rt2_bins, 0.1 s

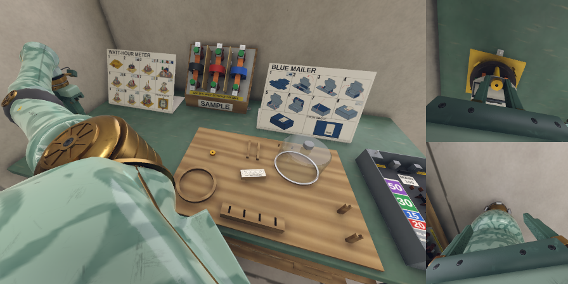R 167 -253 440, -1 0 -100, -63 -78 0, 110. L -67 816 1001, 0 0 -100, 70 -72 0, 30. Base. Head 58 44. Camera 113 70 1368, 38 61 -69, 85 -52 0

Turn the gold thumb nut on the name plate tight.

0 128 128 128 128 128 128 0 128 128 129 128 128 142 185 128 128 128 128 128
